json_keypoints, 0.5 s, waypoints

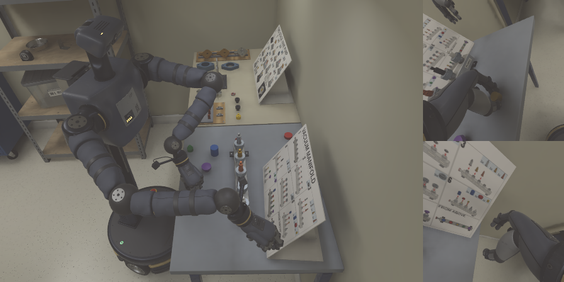R 756 -310 153, 1 0 -100, 100 3 1, 58, tips 15 11 124, 24 83 125, 6 84 125, -10 40 66, -21 39 60. L 413 -122 19, 0 0 -100, -88 48 0, 19, tips 15 -28 125, 24 -62 126, 7 -62 126, -10 -40 66, -21 -39 60. Base. Camera 833 -791 1062, -30 65 -69, 93 35 -7
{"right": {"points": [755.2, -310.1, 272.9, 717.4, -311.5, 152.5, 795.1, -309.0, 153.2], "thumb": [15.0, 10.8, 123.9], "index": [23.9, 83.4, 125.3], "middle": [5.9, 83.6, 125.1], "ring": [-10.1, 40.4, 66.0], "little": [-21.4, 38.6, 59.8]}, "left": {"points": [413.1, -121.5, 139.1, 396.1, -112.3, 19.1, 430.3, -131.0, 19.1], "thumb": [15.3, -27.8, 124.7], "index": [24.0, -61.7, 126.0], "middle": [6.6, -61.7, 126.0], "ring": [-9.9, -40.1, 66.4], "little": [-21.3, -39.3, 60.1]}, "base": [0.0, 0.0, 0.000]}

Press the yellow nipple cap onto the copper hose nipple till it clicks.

{"right": {"points": [755.2, -310.0, 272.8, 717.3, -311.5, 152.5, 795.2, -309.0, 153.1], "thumb": [15.1, 10.5, 123.9], "index": [23.9, 83.6, 125.3], "middle": [5.9, 83.8, 125.1], "ring": [-10.2, 40.0, 65.5], "little": [-21.2, 38.6, 60.0]}, "left": {"points": [414.2, -121.1, 151.8, 405.4, -116.3, 31.8, 423.1, -126.0, 31.8], "thumb": [18.0, -57.2, 113.7], "index": [21.9, -48.7, 120.6], "middle": [5.3, -48.8, 119.7], "ring": [-9.9, -40.0, 61.2], "little": [-20.4, -39.3, 56.7]}, "base": [0.1, 0.0, 0.000]}
